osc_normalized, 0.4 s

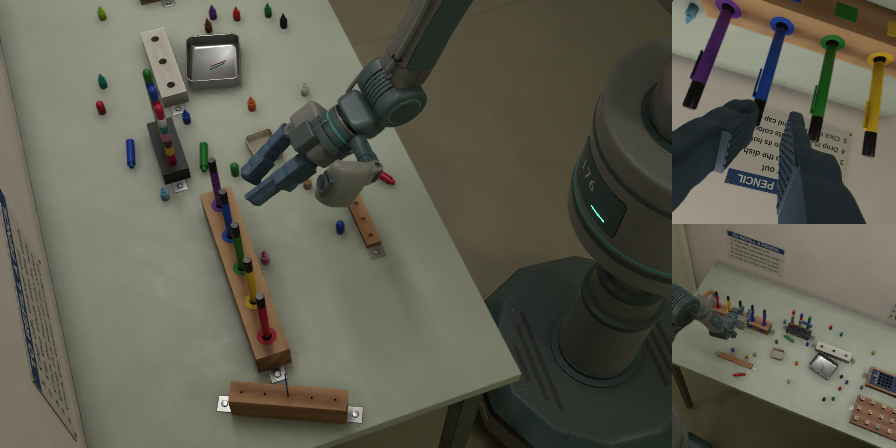R 694 -54 173, 82 9 -56, -11 99 0, 22. Base. Camera 755 700 1217, -13 -54 -83, -97 24 -1

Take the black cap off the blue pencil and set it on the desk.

[0.219, -0.067, -0.021, 0.003, 0.000, -0.004, 0.51, 0.000, 0.000, 0.000]
